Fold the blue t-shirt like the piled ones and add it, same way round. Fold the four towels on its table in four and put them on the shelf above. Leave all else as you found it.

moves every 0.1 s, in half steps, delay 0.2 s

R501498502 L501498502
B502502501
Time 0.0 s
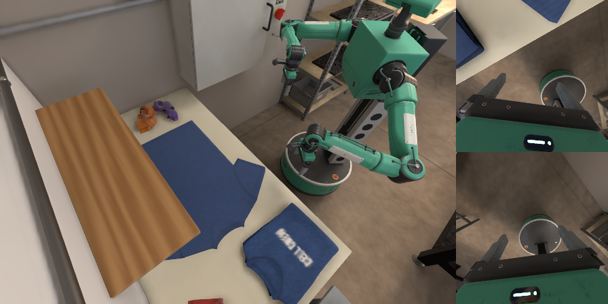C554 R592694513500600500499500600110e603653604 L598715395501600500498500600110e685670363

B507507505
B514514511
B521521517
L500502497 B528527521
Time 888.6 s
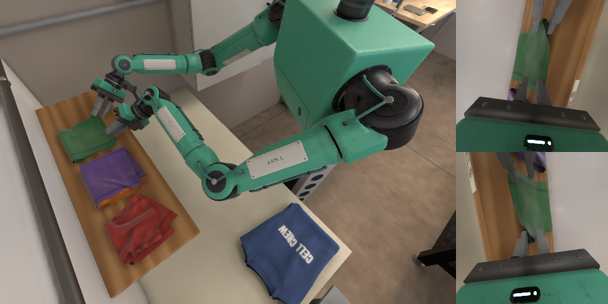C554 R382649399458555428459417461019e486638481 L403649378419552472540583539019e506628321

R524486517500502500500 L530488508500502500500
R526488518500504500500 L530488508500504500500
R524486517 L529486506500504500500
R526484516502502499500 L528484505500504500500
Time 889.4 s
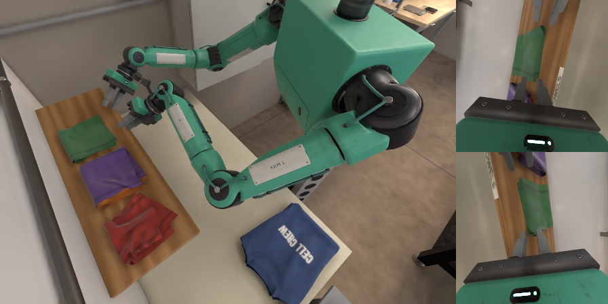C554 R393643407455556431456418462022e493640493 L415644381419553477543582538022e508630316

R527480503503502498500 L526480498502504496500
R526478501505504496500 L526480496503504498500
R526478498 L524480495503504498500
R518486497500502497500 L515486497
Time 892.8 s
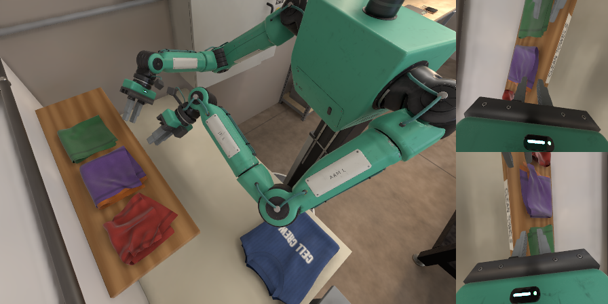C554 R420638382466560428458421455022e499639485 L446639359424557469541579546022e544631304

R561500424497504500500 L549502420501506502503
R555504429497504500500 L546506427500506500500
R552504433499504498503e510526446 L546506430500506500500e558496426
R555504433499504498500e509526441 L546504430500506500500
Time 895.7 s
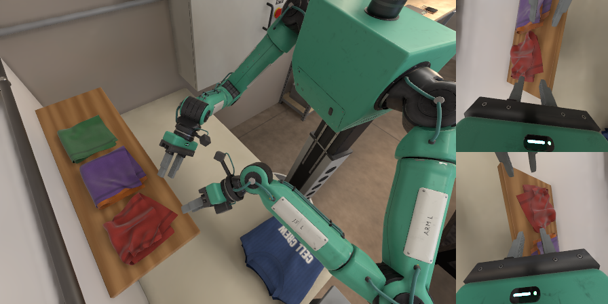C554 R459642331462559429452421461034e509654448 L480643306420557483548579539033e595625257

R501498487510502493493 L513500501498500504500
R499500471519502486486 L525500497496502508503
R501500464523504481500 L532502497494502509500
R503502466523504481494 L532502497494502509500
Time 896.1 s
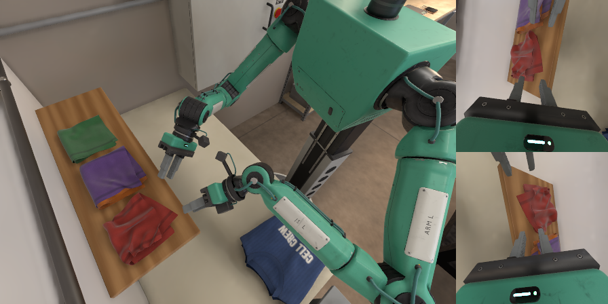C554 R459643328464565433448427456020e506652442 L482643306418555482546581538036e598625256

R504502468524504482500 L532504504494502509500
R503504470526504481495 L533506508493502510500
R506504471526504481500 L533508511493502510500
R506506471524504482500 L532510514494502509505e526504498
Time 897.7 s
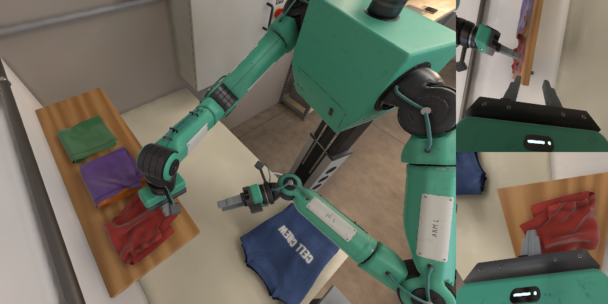C554 R463653308495598482424484437000e500626401 L503657314406528480524595520047e621636261

R504500502 L503498500
R501506502
R501510502
R501510502
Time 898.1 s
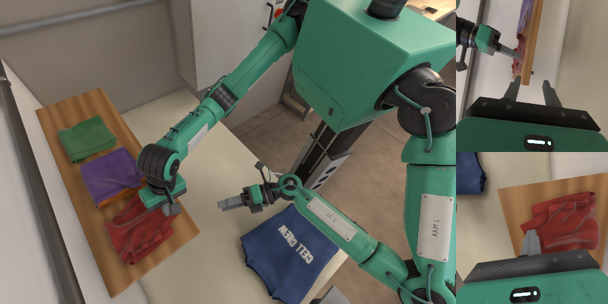C554 R463654307494598482424484437000e500626401 L503657314406528480524595520047e621636261

R501508502
R501508502
R501508502
R502498503
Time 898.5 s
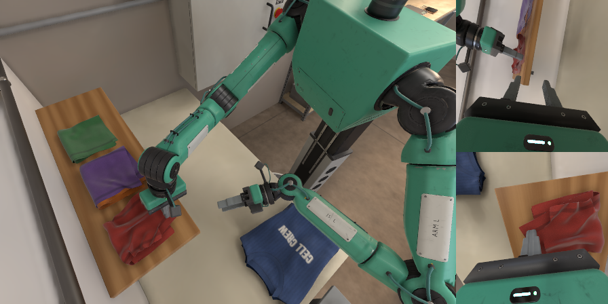C554 R463656307494598482424484437000e501627401 L503657314406528480524595520047e621636261

hold
hold
hold
hold
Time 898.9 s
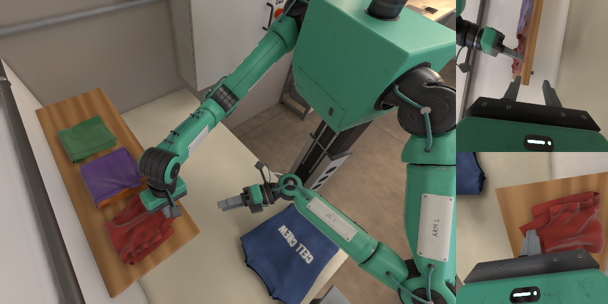C554 R463656307494598482424484437000e501627400 L503657314406528480524595520047e621636261

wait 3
R501502504
hold
hold
R501502502
R501504502
R505504506
R511504512
R516504515
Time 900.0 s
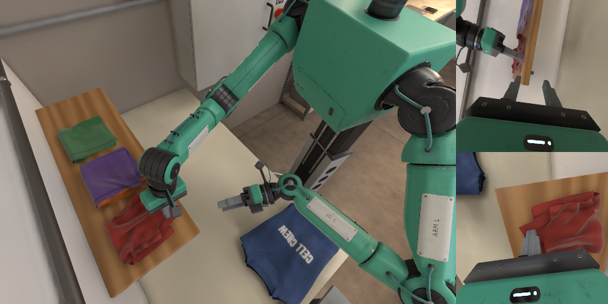C554 R463656307494598482424484437000e501627401 L503657314406528480524595520047e621636261

R519504516
R518506514
R518506514
R518506514
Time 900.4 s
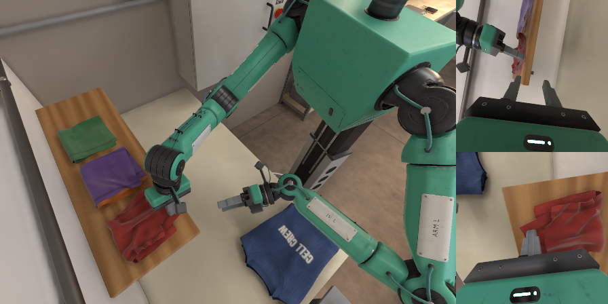C554 R466656309494598482424483437000e502630403 L503657314406528480524595520047e621636261

R518508514
R516508515
R517508517
R519508516
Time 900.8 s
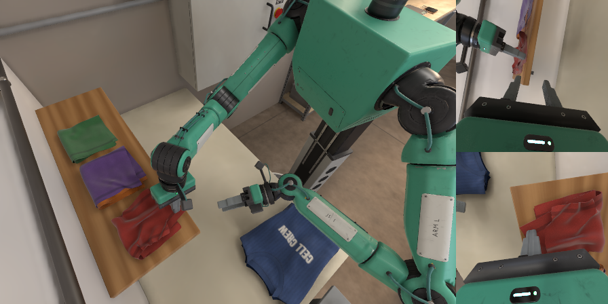C554 R469656312494598481424483437000e502633405 L503657314406528480524595520047e621636261

R519508516
R518508514
R518506514
R513506511
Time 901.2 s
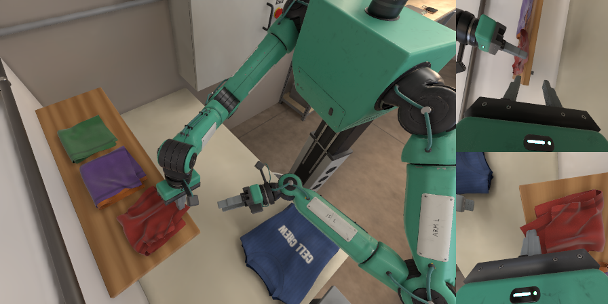C554 R472657314494598482424483437000e503635407 L503657314406528480524595520047e621636261

hold
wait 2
R504504505
R505504506
R506504508
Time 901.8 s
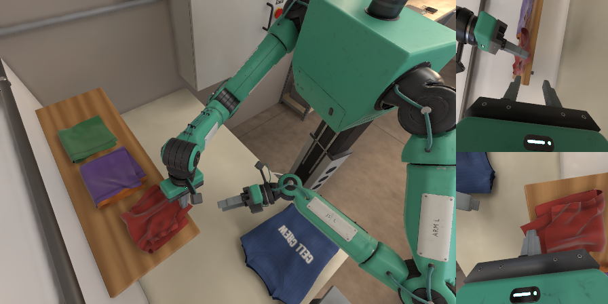C554 R474657315494598482424484437000e504636409 L503657314406528480524595520047e621636261

R507504510
hold
R504502505
hold
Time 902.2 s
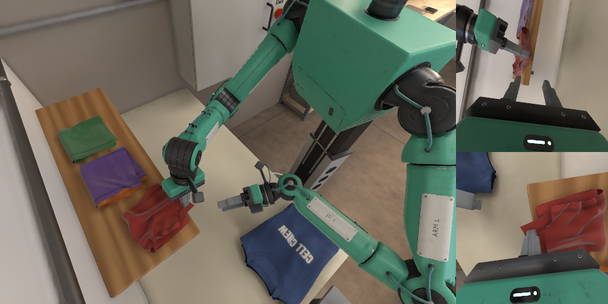C554 R475657316494598482424484437000e504637410 L503657314406528480524595520047e621636261

hold
R500480503 L495500504
R496460505497500500500 L489502505
R489450513488498501500 L486502508
R483456524480496502500 L484502509
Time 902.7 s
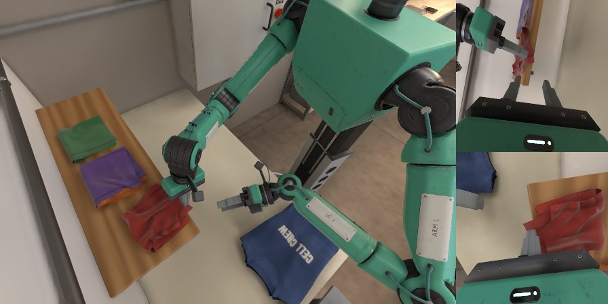C554 R474653316494598481424483437000e503636409 L502657314406528480524595520047e620636261

R480466534477496502500 L484502509
R476470539478496504500 L484502509
R474474539478498504500 L486502508
R476478539480496502500 L485502506
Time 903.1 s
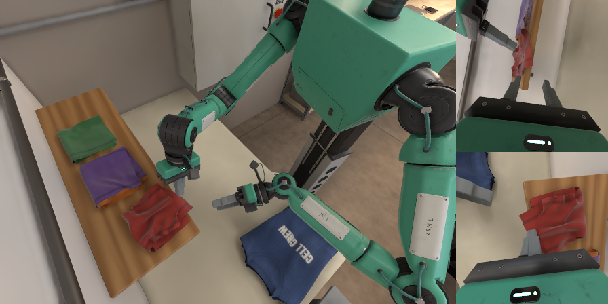C554 R470646322493594466426472439000e501639418 L498658315406528480524595520047e617638263

R476480539481496504500 L484500505
R478480541479496505500 L482500503
R481480546480496507500 L481500504
R489482550483496507500 L481500504
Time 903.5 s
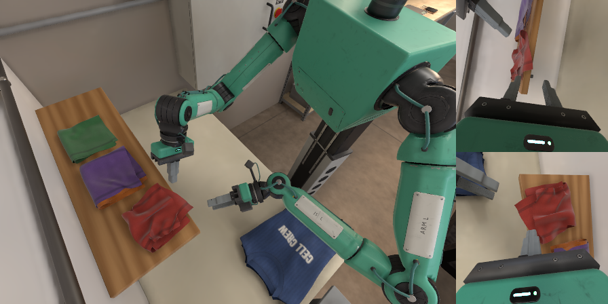C554 R464641330491587452429461442000e500643429 L494659316406528480524595520047e614639264

R495484551484496509500 L482500503
R499486550484496509500e516524550 L481500501
R500488552486496508500 L481498501
R502490548487498507500 L483498500
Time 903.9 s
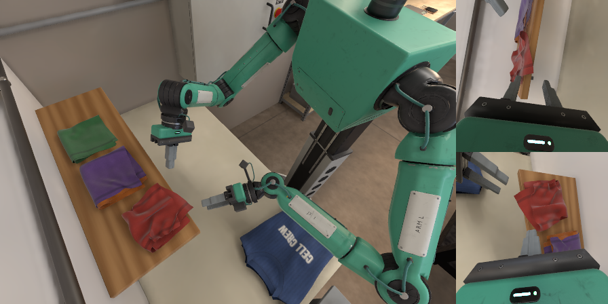C554 R462638340488580441433450445000e502648441 L490659316406528480524595520047e611640265

R502494530491498504500 L490498500
hold
hold
R503498500
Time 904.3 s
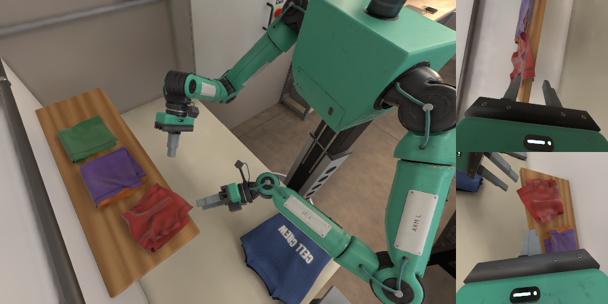C554 R462637347486575436436444448000e505651448 L487659316406528480524595520047e609640266

hold
R502498503
L500498503
L494498502
L491500501
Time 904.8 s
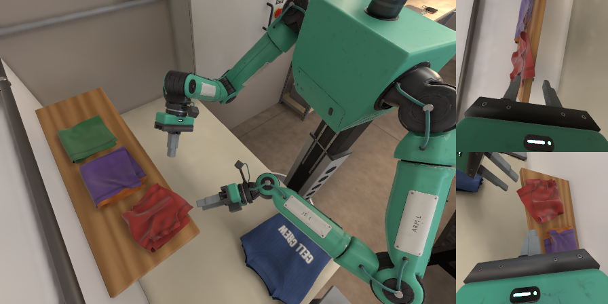C554 R462637347487576436436444448000e505651448 L487659315406528480524595520047e609640266

L490500500
L490498500
L491498501497500500500
L491498501
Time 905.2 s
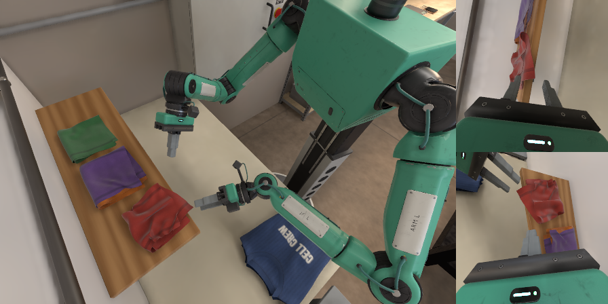C554 R462637347487576436436444448000e505651448 L485659315406528480524595520047e607641266

L490498500
L490498500
L490498500
L491496501
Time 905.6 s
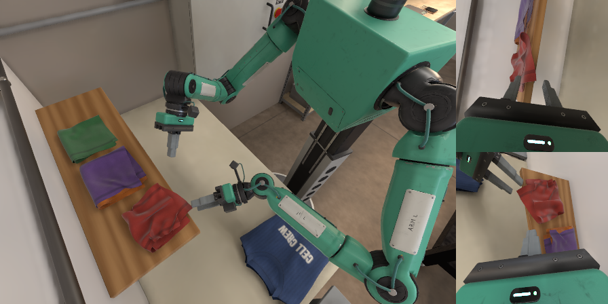C554 R462637347487576436436444448000e505651448 L482659315406528480524595519047e605641267

L491496501
L491496501
L491496501
L490494500e484494499
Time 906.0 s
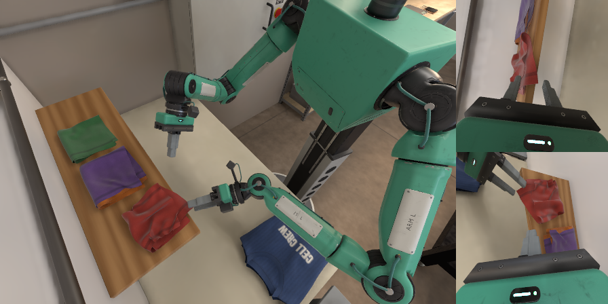C554 R462637347487576436436444448000e505651448 L480659315406528480524595519047e604641267

L493492500e484494499
L496490501e487496499
L497488502e490496500
L498486501
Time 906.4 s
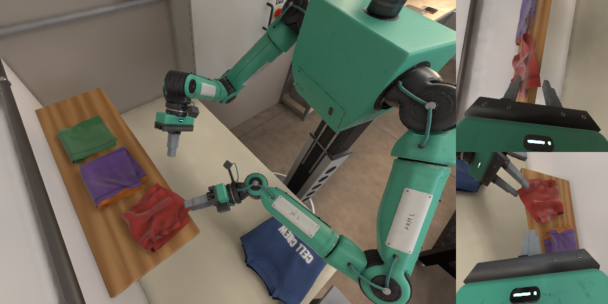C554 R462637347487576436436444448000e505651448 L478658314406528480524595519047e601640267

L498486501
L498486501500498500500
L500486503
L500486503
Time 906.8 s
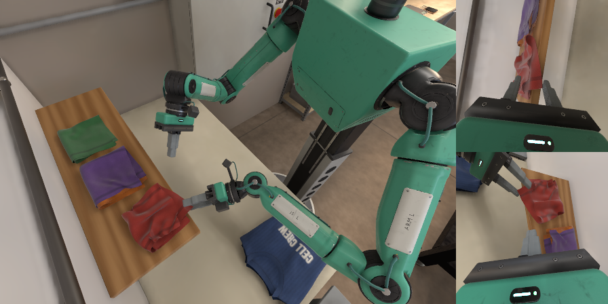C554 R462637347487576436436444448000e505651448 L477656314406528480524595519048e600639266

L501486502
L501486502
L501490502
L501494502
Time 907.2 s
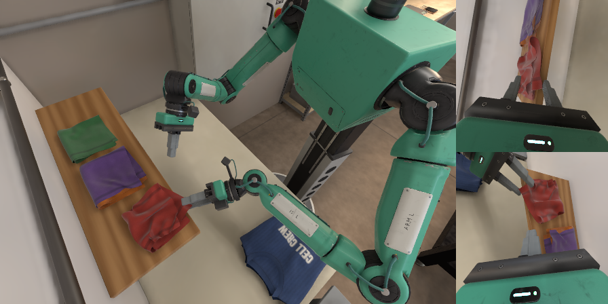C554 R462637347487576436436444448000e505651448 L477653314406528479524595519048e599639266

hold
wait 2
L503494500
L503490500
L501488502500502500500
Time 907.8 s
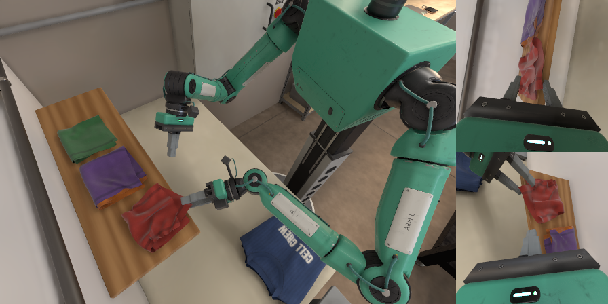C554 R462637347487576436436444448000e505651448 L477652314406528479524595519048e599638266

L501486502
L501486502
L500488500501500502500
L496490501
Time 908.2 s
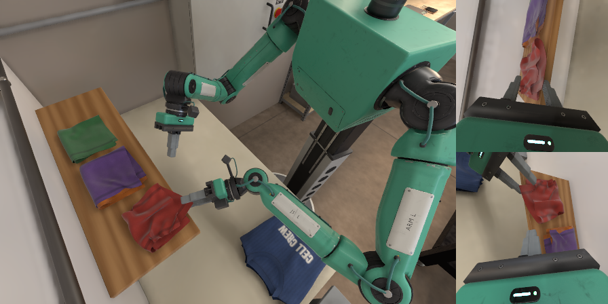C554 R462637347487576436436444448000e505651448 L477650314406528480524595519047e599637265

L493490500
L492494499
L492498499
L493500500
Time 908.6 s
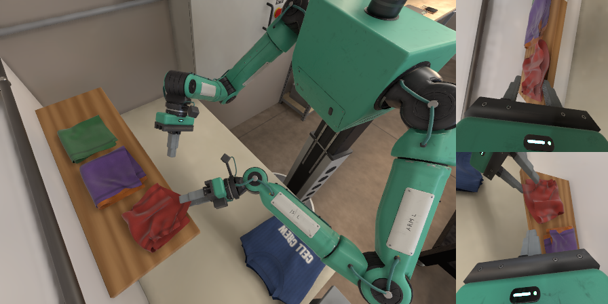C554 R462637347487576436436444448000e505651448 L475648314406527480524595520047e598637265

L497498502
hold
hold
L501498502505500494500
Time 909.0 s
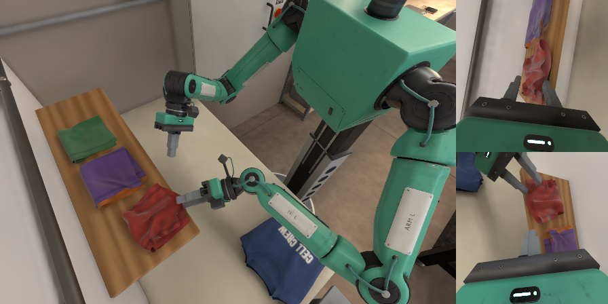C554 R462637347487576436436444448000e505651448 L474648313406527480524595520047e597637265

L503498500509500489500
L503498500509500486500
L504498502509498486500
L504498502511498487500
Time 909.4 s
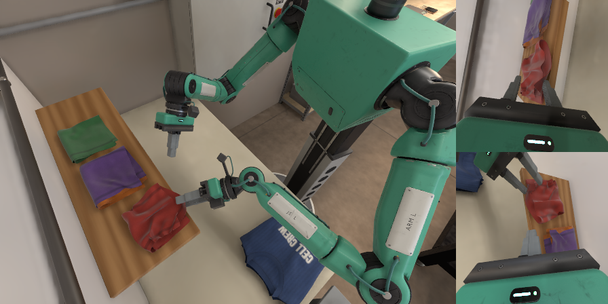C554 R462637347487576436436444448000e505651448 L474648313408535482530592524048e595635264

L504500502511500487500
L504500502511500487500
L505500504509500489500
L504498502
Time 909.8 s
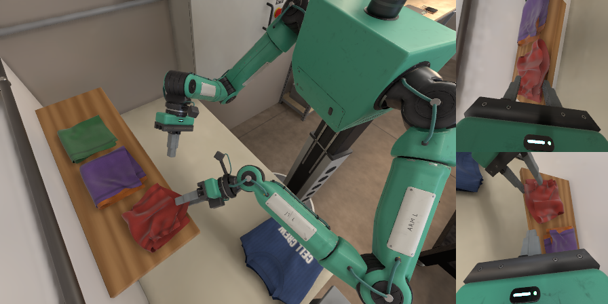C554 R462637347487576436436444448000e505651448 L474649313412545484538587532048e594633263

hold
hold
hold
L502502503502502499497
L504504505502502499491
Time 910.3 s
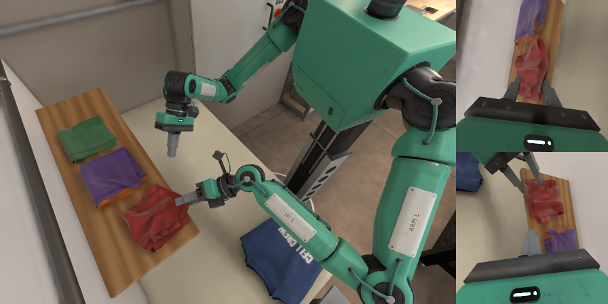C554 R462637347487576436436444448000e505651448 L475649313413547485541585534048e593632262

L505504504
L506504505500500500495
L505504504
L504504505500500500494
